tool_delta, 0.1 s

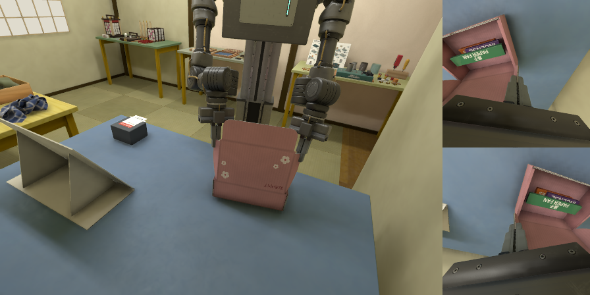R 3 400 632, 2 96 -29, 97 5 25, 2. L 273 400 571, -16 95 -28, 76 -6 -65, 2. Base. Camera 586, 3 55 83, 100 -6 0

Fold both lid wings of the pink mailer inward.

R503510501505497519498 L504488502495496481498 B500500500
